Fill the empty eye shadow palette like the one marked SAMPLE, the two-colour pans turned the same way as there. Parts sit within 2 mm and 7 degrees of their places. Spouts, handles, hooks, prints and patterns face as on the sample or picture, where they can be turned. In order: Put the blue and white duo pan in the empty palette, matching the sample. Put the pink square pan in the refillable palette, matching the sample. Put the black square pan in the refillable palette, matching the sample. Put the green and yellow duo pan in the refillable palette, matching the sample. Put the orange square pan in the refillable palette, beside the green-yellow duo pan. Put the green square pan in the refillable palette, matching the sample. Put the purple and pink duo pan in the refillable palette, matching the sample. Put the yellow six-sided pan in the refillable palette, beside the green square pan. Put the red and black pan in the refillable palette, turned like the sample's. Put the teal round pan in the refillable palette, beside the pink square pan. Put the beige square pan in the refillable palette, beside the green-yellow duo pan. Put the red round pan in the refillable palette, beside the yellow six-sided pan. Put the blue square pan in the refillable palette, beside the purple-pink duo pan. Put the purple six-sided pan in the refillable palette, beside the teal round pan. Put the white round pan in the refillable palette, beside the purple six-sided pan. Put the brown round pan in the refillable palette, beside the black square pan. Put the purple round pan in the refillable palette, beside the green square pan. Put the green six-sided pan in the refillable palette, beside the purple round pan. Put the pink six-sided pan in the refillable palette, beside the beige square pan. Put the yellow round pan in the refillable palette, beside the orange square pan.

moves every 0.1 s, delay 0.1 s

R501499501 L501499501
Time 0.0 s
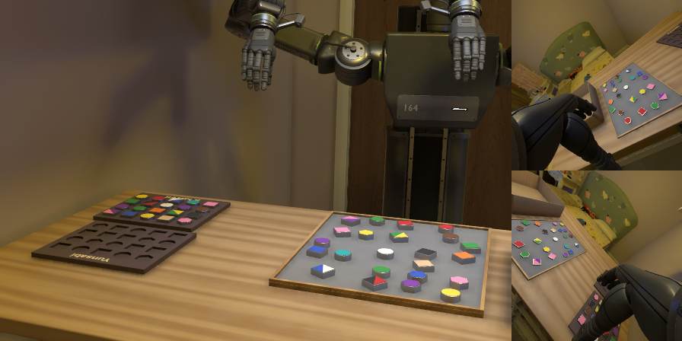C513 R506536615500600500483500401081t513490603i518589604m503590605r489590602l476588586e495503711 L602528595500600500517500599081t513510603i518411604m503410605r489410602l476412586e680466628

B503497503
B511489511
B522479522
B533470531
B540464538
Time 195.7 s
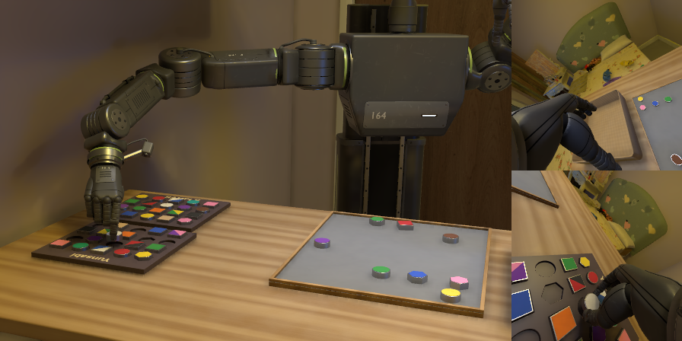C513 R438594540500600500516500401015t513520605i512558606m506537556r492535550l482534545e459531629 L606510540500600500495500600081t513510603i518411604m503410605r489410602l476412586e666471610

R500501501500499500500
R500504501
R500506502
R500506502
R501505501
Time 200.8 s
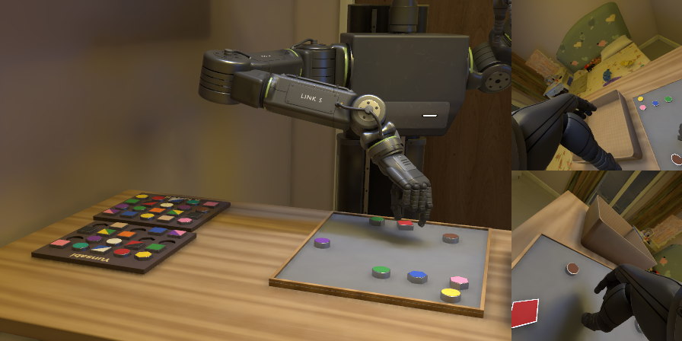C513 R577590549499600500571501430022t513515604i512564606m506536562r492534555l482533550e489530584 L606510540500600500495500600081t513510603i518411604m503410605r489410602l476412586e666470610

R549509504499492499500
R534510504499494499500
R522510503499496499500
R511507502
R505505501500499500500
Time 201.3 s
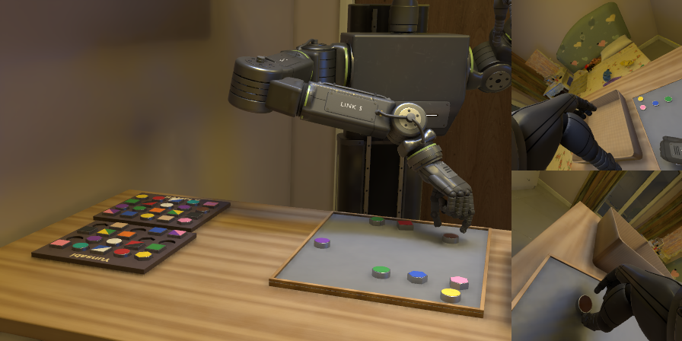C513 R591594550500600500577500436022t513515604i512564606m506536562r492534555l482533550e501533577 L606510540500600500495500600081t513510603i518411604m503410605r489410602l476412586e666470610

R501502500500499500500
hold
hold
R500499501
hold
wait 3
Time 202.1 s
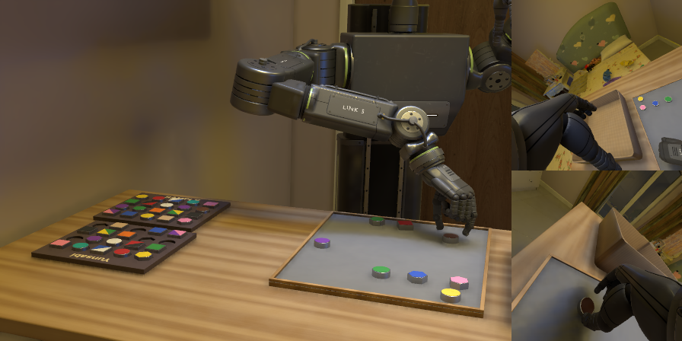C513 R592594549500600500577500437022t513515604i512564606m506536562r492534555l482533550e501533577 L606510540500600500495500600081t513510603i518411604m503410605r489410602l476412586e666470610

R499500501
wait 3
R499504502
R499508502t500502500i500497500
R499510502t500504500i501495499
R500508501500501500500t500502500i500498500
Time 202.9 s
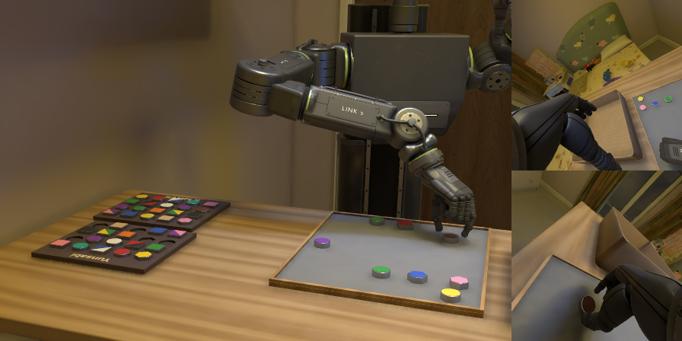C513 R591596550500600500577500437021t513516604i512563606m506536562r492534555l482533550e501535577 L606510540500600500495500600081t513510603i518411604m503410605r489410602l476412586e666470610

R500505501
hold
hold
R500500501t500502500i500496500
Rt500504500i500494500
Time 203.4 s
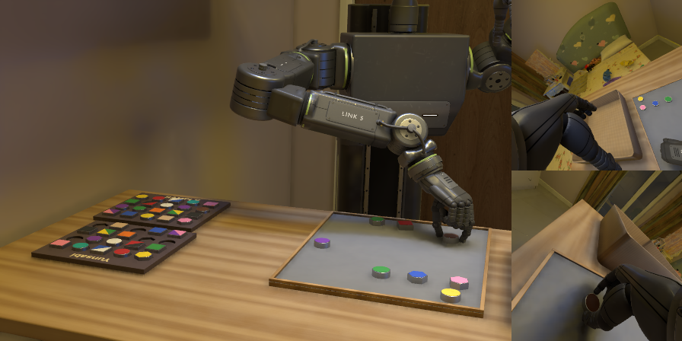C513 R591598550500600500577500436019t513518604i512562606m506536562r492534555l482533550e501536577 L606510540500600500495500600081t513510603i518411604m503410605r489410602l476412586e666470610

Rt500504500i500493500
Rt500499500i500498500
Rt500504499i501494498r500500499
Rt500506499i501493498m500500498r500500497l500500498
Rt501508499m500500497
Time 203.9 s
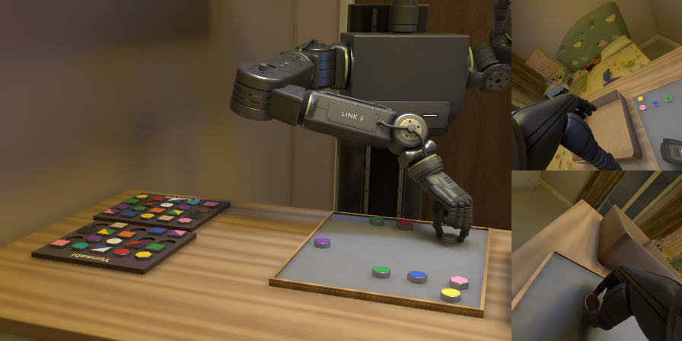C513 R591598550500600500577500436016t513519604i513557605m506536562r492534555l482533550e501536577 L606510540500600500495500600081t513510603i518411604m503410605r489410602l476412586e666470610

Ri501494499
Rm500500497r500500498l501500498
Rr500500498
hold
Rm500500498r500501498l500501499
hold
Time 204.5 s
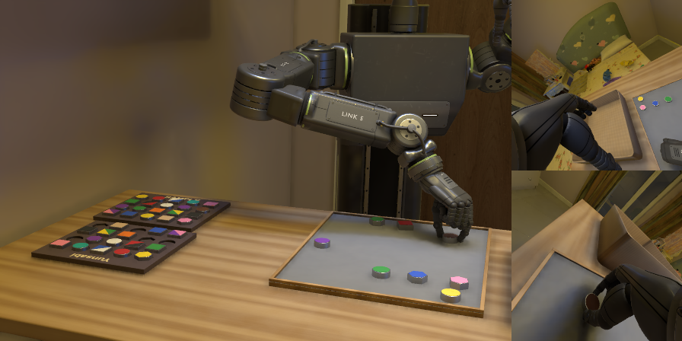C513 R591598550500600500577500436015t513520605i513557606m506537556r492534550l482534546e501536577 L606510540500600500495500600081t513510603i518411604m503410605r489410602l476412586e666470610

R500496501
R500491501
R497485501500502500500
R492481501500505500500
R481481501500510500500e484488507
R467483501500515500500e475489513
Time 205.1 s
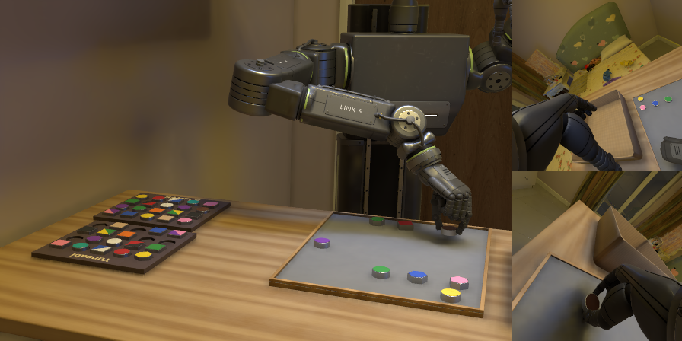C513 R589593550500600500574500432015t513520605i513557606m506537556r492534550l482534546e499533578 L606510540500600500495500600081t513510603i518411604m503410605r489410602l476412586e666470610

R453487500500519500500e466493520
R440492500500521500500e456497529
R432496500500521500500e454497535
R428498500500522500500
R427500500500522501500
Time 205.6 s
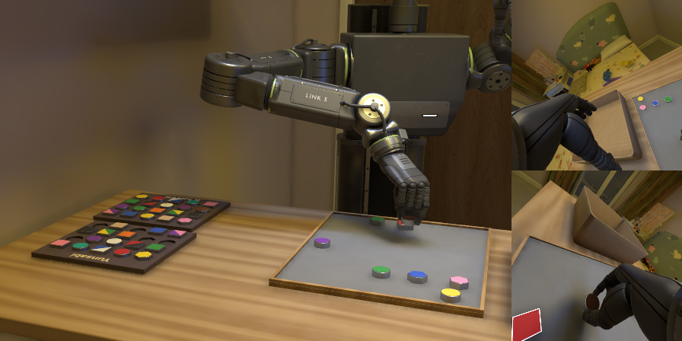C513 R566589549501600500552500415015t513520605i513557606m506537556r492534550l482534546e482531590 L606510540500600500495500600081t513510603i518411604m503410605r489410602l476412586e666470610

R426500500500522501500
R426500500500522501500
R426500500500522501500
R426500500500522501500
R426500500500522500500
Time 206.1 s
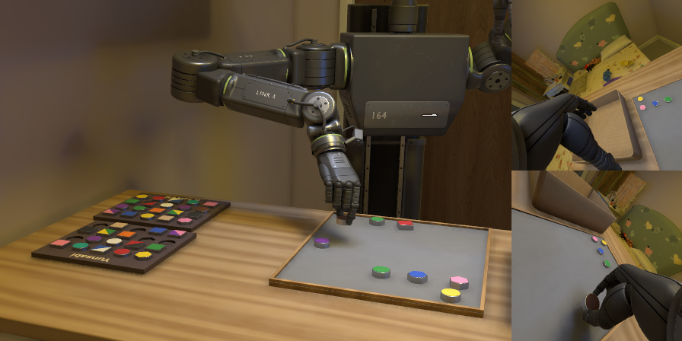C513 R536590549500600500524500403015t513520605i513557606m506537556r492534550l482534546e466531610 L606510540500600500495500600081t513510603i518411604m503410605r489410602l476412586e666470610

R427499500500522500500
R427499500500522501500
R427499500500522501500
R427500500500522501500
R427499500500522501500
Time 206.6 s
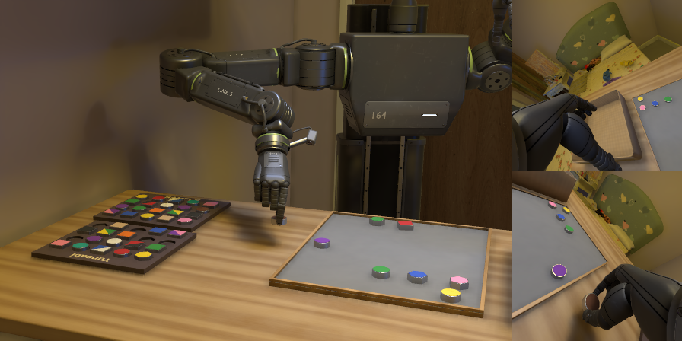C513 R506590549501600500493500400015t513520605i513557606m506537556r492534550l482534546e459531629 L606510540500600500495500600081t513510603i518411604m503410605r489410602l476412586e666470610

R427499500500522501500
R427499500500522501500
R427499500500522500500
R427499500500522500500
R427499500500522501500
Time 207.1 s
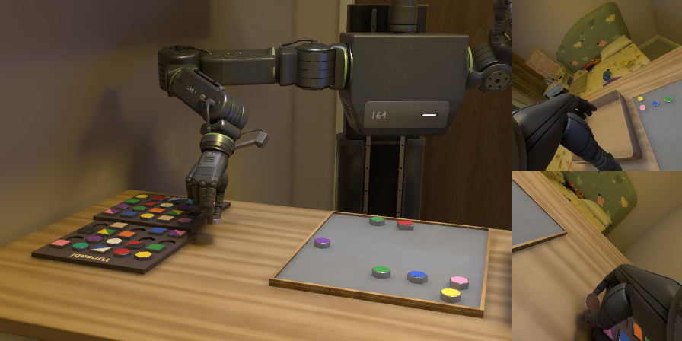C513 R476590548501600500463500407015t513520605i513557606m506537556r492534550l482534546e457530640 L606510540500600500495500600081t513510603i518411604m503410605r489410602l476412586e666470610

R427499500500522501500
R428498500500522501500e501502502
R428499500500522501500e500503498
R427499500500522501500
R429499500500522501500
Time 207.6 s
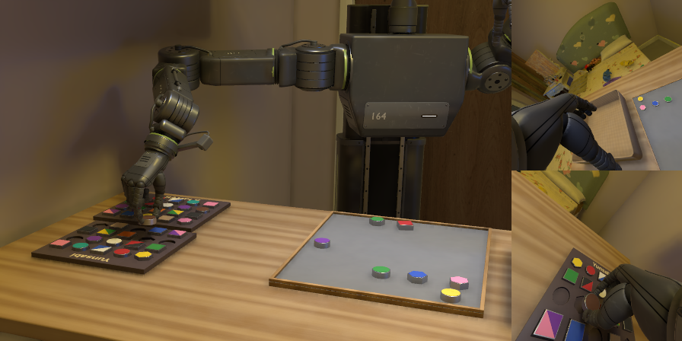C513 R446590548501600500437501423015t513520605i513557606m506537556r492534550l482534546e457530641 L606510540500600500495500600081t513510603i518411604m503410605r489410602l476412586e666471610

R431498499500522501500
R438500499500521501500
R448505500499520501500
R461508500499517501500e504501479
R474509500500513501500e503500481
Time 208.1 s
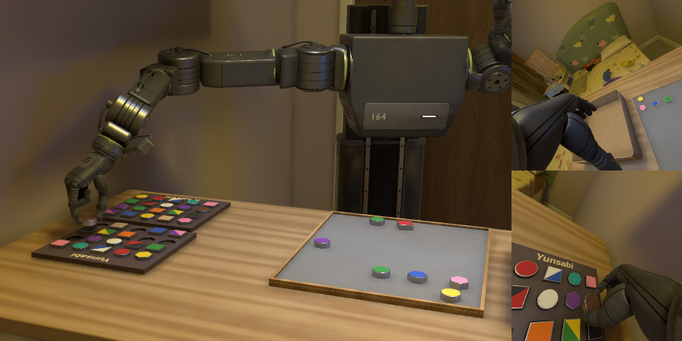C513 R421591548501600500417501444015t513520605i513557606m506537556r492534550l482534546e458531634 L606510540500600500495500600081t513510603i518411604m503410605r489410602l476412586e666471610

R486508500500509501500e502500485
R494507499e501501490
R499505500e500501494
R501503500
R501501501500500501500
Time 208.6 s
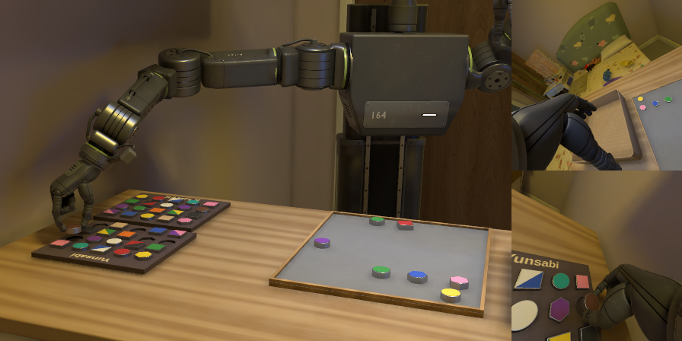C513 R417594548500600500413500451015t513520605i513557606m506537556r492534550l482534546e459531630 L606510540500600500495500600081t513510603i518411604m503410605r489410602l476412586e666470610

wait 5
R502498501
hold
hold
hold
R501502500
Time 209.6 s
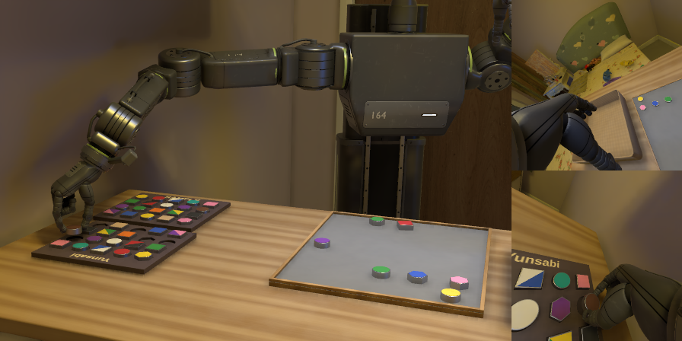C513 R417594548500600500413500450015t513520605i513557606m506537556r492534550l482534546e459531631 L606510540500600500495500600081t513510603i518411604m503410605r489410602l476412586e666470610

R502506500
R502507500
R501507501
R501504501
R501502501
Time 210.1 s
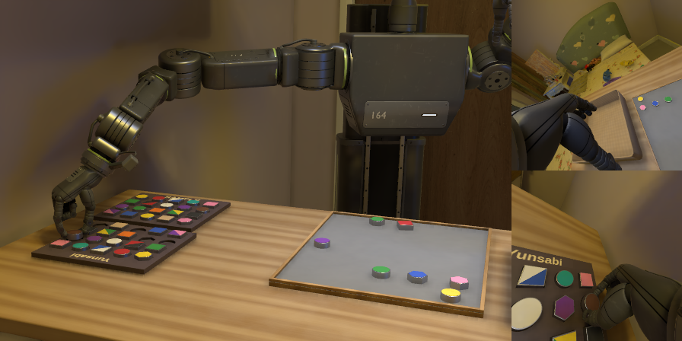C513 R418597548500600500413500450015t513520605i513557606m506537556r492534550l482534546e459532630 L606510540500600500495500600081t513510603i518411604m503410605r489410602l476412586e666470610

hold
hold
hold
R500499501t501503499i500497499
Rt500499500i500499500
Ri500501500
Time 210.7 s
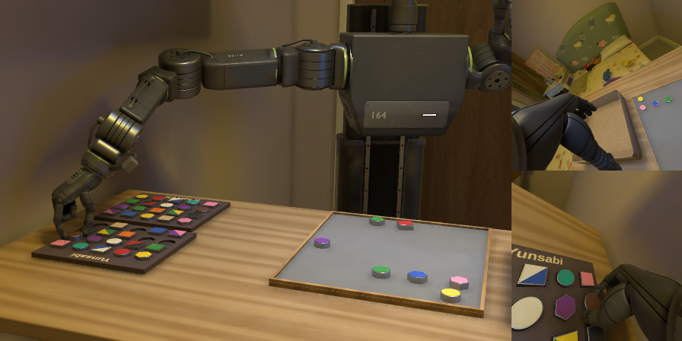C513 R417598548500600500413500450016t513519605i513558605m506537556r492534550l482534546e459532629 L606510540500600500495500600081t513510603i518411604m503410605r489410602l476412586e666470610

R501499501t500499500i500502500
Rt500498500i500503500
Rt500497500i500503500
Rt500497500i500504500
Rt500499500
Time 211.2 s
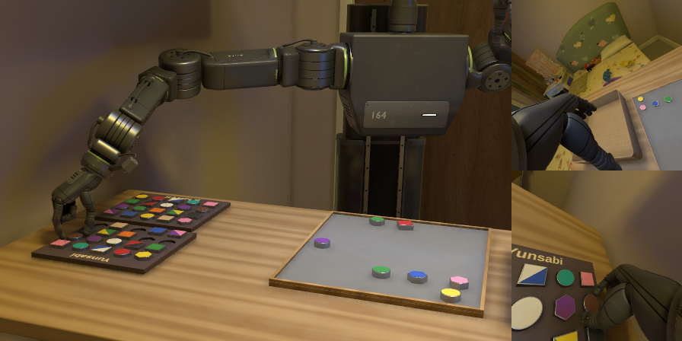C513 R418598548500600500413500450022t513515605i513562605m506537556r492534550l482534546e459532629 L606510540500600500495500600081t513510603i518411604m503410605r489410602l476412586e666470610

hold
Ri501502500
R501498501
R501496501
R501492501i500499500
R501487501i499499500m500500503r500500502l500500501
R503483501500498500500t500499500i499500500m500500505r500500503l500500502
R507480501500494500500r500500503
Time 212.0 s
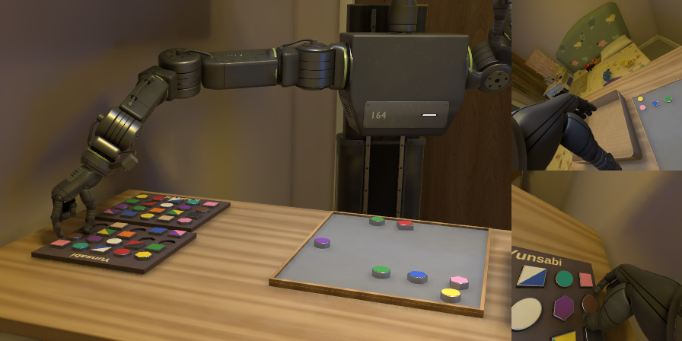C513 R418595548500600500413500450022t513515605i513563605m506536557r492534551l482534546e459531630 L606510540500600500495500600081t513510603i518411604m503410605r489410602l476412586e666470610

R515482501500488500500m500500503r500500503
R524486500500482500500l500500501
R534491499500478500500m499500502l500500501
R543495499500475500500r500500501
R548497499500475499500m500500501
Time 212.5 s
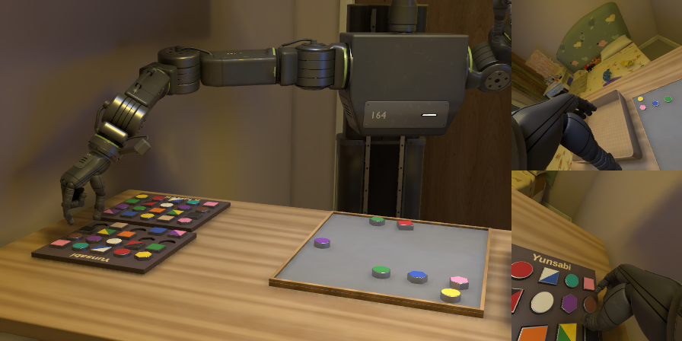C513 R426590547499600500425500434023t513515605i513564605m505536562r492534554l482534548e458530637 L606510540500600500495500600081t513510603i518411604m503410605r489410602l476412586e666470610

R551498499500474499500l500499501
R553499499500474499500
R553499499500474499500
R553499499500474499500e501502506
R553499499500474499500l501500501e501503503
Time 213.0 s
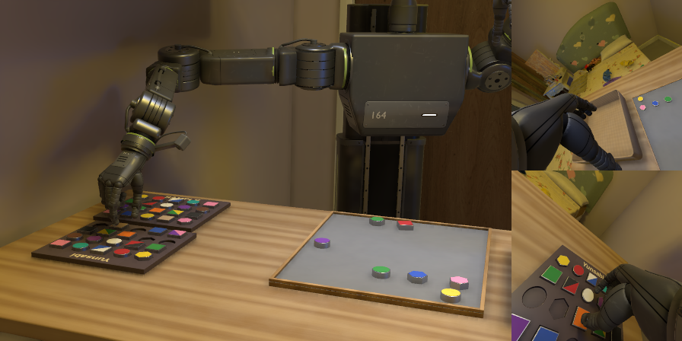C513 R446589546500600500453500412023t513515605i513564605m505536563r492534555l482533549e457530641 L606510540500600500495500600081t513510603i518411604m503410605r489410602l476412586e666470610

R553499499500474500500
R553499498500475500500
R553500498500475499500
R553500499500475499500
R553499499500474499500
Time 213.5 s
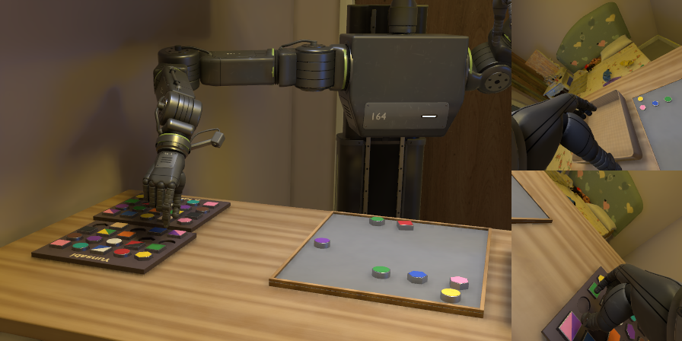C513 R467589545499600500487500401023t513515605i513564605m505536563r492534555l482533550e457530641 L606510540500600500495500600081t513510603i518411604m503410605r489410602l476412586e666471610

R553499499500474500500
R553499499500474500500
R552499499500474499500
R552499498500474499500
R552499498500475499500e503499477
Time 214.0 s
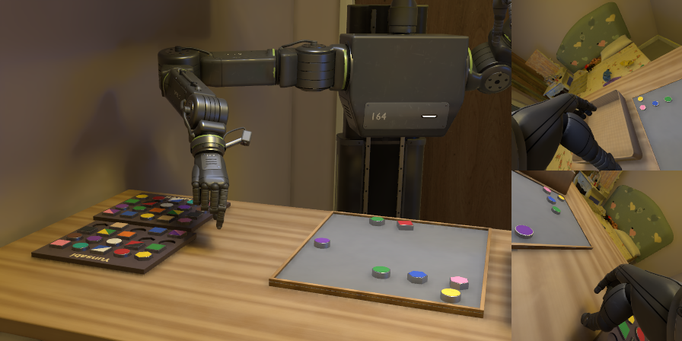C513 R488589544500600500523500403023t513515605i513564605m505536563r492534555l482533550e458531635 L606510540500600500495500600081t513510603i518411604m503410605r489410602l476412586e666471610

R553499499500475500500e505498474
R553499499500475500500e506497472
R553499499500474500500e507499470
R552499499500474499500e509500468
R551500499500474499500e511499466
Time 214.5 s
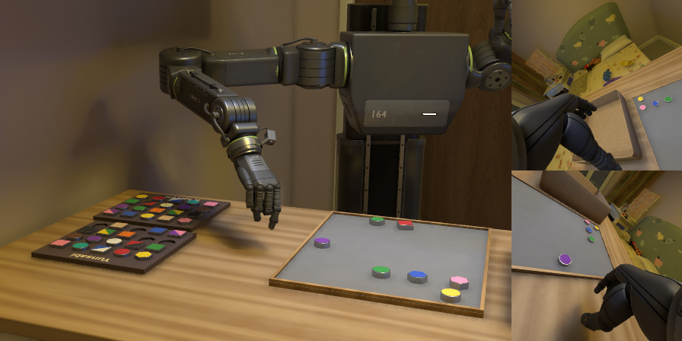C513 R509590543499600500556500417023t513515605i513564605m505536563r492534555l482533550e460530624 L606510540500600500495500600081t513510603i518411604m503410605r489410602l476412586e666470610

R549501499500475500500
R545504499500476500500
R538508499500477500500
R529510500500480499500
R520510500500485499500
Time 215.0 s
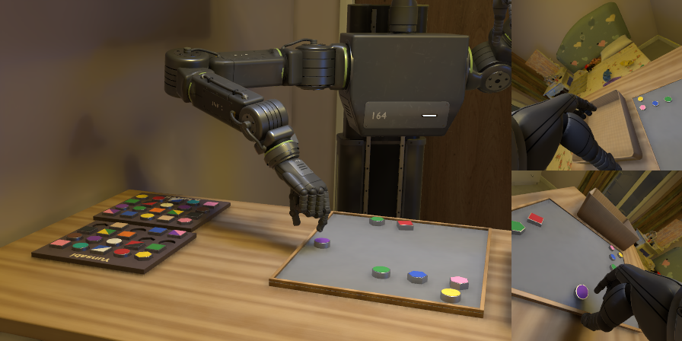C513 R527591542500600500581501441023t513515605i513564605m505536563r492534555l482533550e465531611 L606510540500600500495500600081t513510603i518411604m503410605r489410602l476412586e666470610

R512508501500491500500
R506505501
R503503501500498500500
R501501501
hold
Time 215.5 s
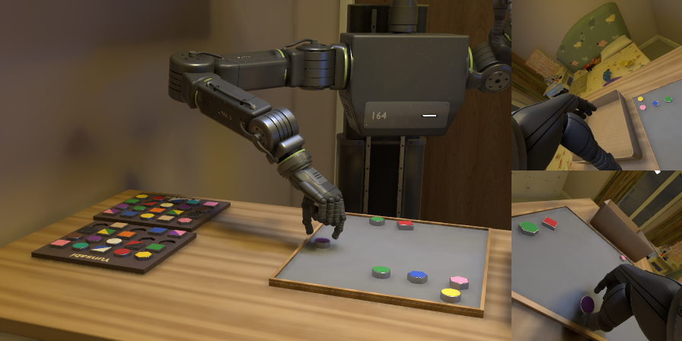C513 R531594542500600500587500451023t513515605i513564605m505536563r492534555l482533550e467532609 L606510540500600500495500600081t513510603i518411604m503410605r489410602l476412586e666470610

hold
hold
R501503501
R502507501t500503500i500497500
R502509501t500505499i500495499m500500499l500500499
R502508501t500502500i500498500m499500500l500499500
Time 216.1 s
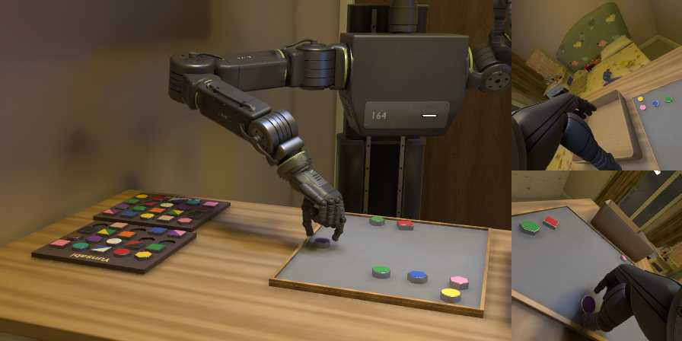C513 R531596542500600500587500451021t513516605i513563605m505536563r492534555l482533550e467533608 L606510540500600500495500600081t513510603i518411604m503410605r489410602l476412586e666470610

R501506501t500504500i500496500m500500499
Rt500499500i500501500m500500501
hold
Rt500502500i500497500
Rt500504500
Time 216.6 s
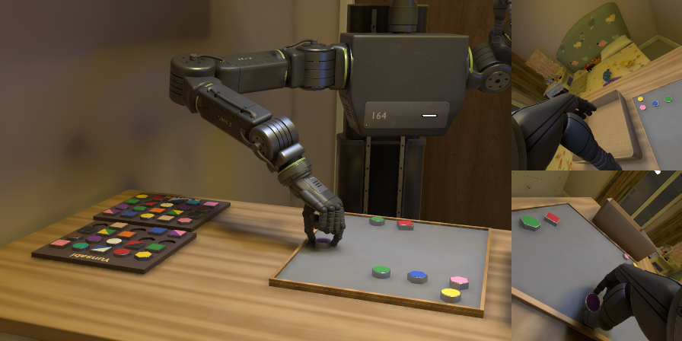C513 R531598542500600500587500451018t513518604i513561605m505536563r492534555l482532550e467533608 L606510540500600500495500600081t513510603i518411604m503410605r489410602l476412586e666470610

Rt500504500i500496500
Rt500501500i500498500
Rt500505499i501494499m500500498r500500499l500501499
Rm500500497r500500497l500500498
Rt500507499i501493499
Rm500500497l501500498
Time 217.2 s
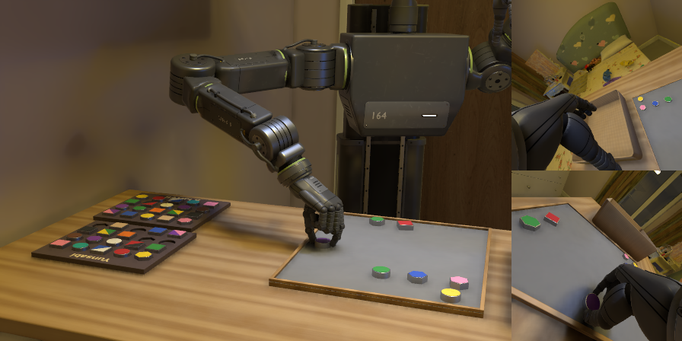C513 R531598542500600500587500451015t513520604i513558606m505536560r492534553l482532548e467533608 L606510540500600500495500600081t513510603i518411604m503410605r489410602l476412586e666470610

Rm500500497r500500498l501500498
Rr500500498
hold
Rm500501498r500501498l500501499
hold
R501496501
R501490502
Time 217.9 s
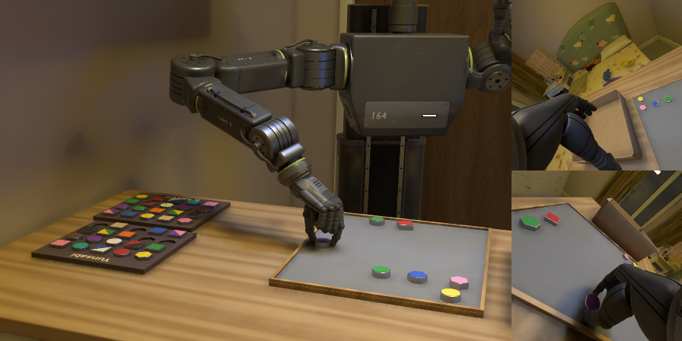C513 R531598542500600500587500451015t513520605i513558606m505537556r492535550l482534546e467533608 L606510540500600500495500600081t513510603i518411604m503410605r489410602l476412586e666470610

R498484501
R493481501500501500500
R483481501500502500500
R471483501500503500500
R458487501500504500500
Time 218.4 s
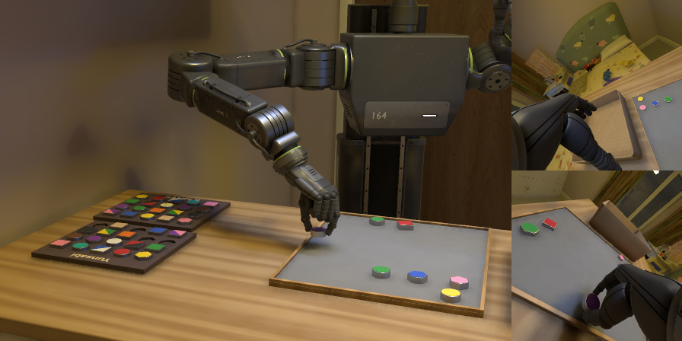C513 R527591542500600500586500449015t513520605i513558606m505537556r492535550l482534546e465531612 L606510540500600500495500600081t513510603i518411604m503410605r489410602l476412586e666470610

R447492502500504500500
R440496502500504500500
R436498502500504500500
R435499501500505501500
R434499501500505501500
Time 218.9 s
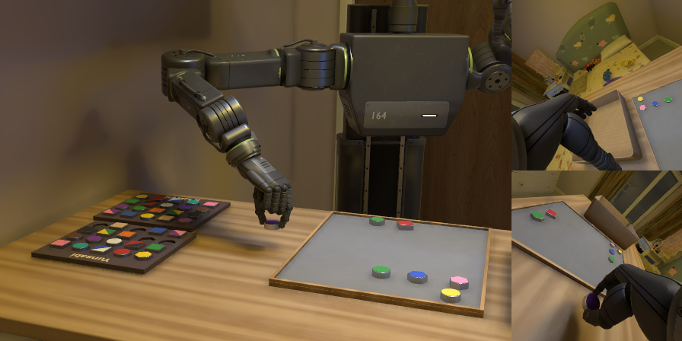C513 R500590542501600500583500444015t513520605i513558606m505537556r492535550l482534546e461531622 L606510540500600500495500600081t513510603i518411604m503410605r489410602l476412586e666471610

R434499502500505501500
R434499502500504500500t501506498l500501499
R436498502500504500500
R438499502500504501500
R444501501500504501500
